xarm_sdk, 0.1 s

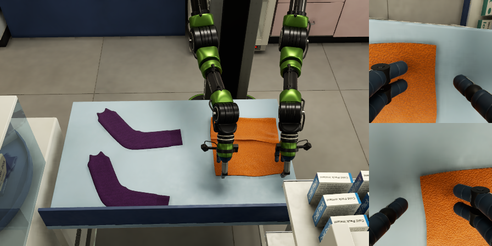R 739 -102 168, 0 0 -100, -100 -1 0, 52, tips 0 -35 145, 12 34 146, -12 34 147. L 735 120 167, 1 0 -100, 100 1 1, 52, tips 0 35 145, 12 -34 147, -12 -34 147. Base. Camera 1612 -251 1433, -65 0 -76, 0 100 0
right.set_servo_cartesian([739.4, -102.5, 167.6, -179.9, -0.2, -89.2])
right.set_gripper_position(349)
right.move_thumb(0.0, -35.0, 145.4)
right.move_index(11.5, 34.0, 146.5)
right.move_middle(-11.5, 34.0, 146.7)
left.set_servo_cartesian([735.5, 120.5, 167.4, 179.7, 0.2, 90.6])
left.set_gripper_position(353)
left.move_thumb(0.0, 35.3, 145.5)
left.move_index(11.5, -34.2, 146.5)
left.move_middle(-11.5, -33.9, 146.6)
base.move(0.0, 0.0, 0.0)

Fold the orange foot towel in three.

right.set_servo_cartesian([740.7, -101.4, 159.3, -179.9, -0.2, -89.2])
right.set_gripper_position(314)
right.move_thumb(0.0, -31.0, 145.4)
right.move_index(11.5, 30.0, 146.4)
right.move_middle(-11.5, 30.0, 146.7)
left.set_servo_cartesian([734.1, 122.9, 159.2, 179.9, -0.3, 91.1])
left.set_gripper_position(318)
left.move_thumb(0.0, 31.3, 145.5)
left.move_index(11.5, -30.2, 146.5)
left.move_middle(-11.5, -29.9, 146.6)
base.move(0.1, 0.1, 0.0)
